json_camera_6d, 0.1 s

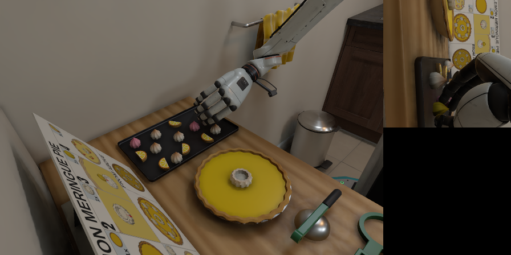R 51 -35 839, -72 51 47, -27 42 -86, 18, tips 21 48 176, 30 88 178, 6 85 178, -18 83 173, -39 85 156. Camera 1370, -6 -80 -60
{"arm": {"position": [0.051, -0.035, 0.839], "rotation": [0.641, 0.749, 0.167, -0.270, 0.424, -0.865], "gripper": 0.018, "thumb": [0.021, 0.048, 0.176], "index": [0.030, 0.088, 0.178], "middle": [0.006, 0.085, 0.178], "ring": [-0.018, 0.083, 0.173], "little": [-0.039, 0.085, 0.156]}}

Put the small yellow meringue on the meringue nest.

{"arm": {"position": [0.051, -0.042, 0.833], "rotation": [0.642, 0.749, 0.166, -0.270, 0.423, -0.865], "gripper": 0.015, "thumb": [0.021, 0.049, 0.175], "index": [0.030, 0.086, 0.177], "middle": [0.006, 0.085, 0.178], "ring": [-0.018, 0.082, 0.173], "little": [-0.039, 0.085, 0.156]}}
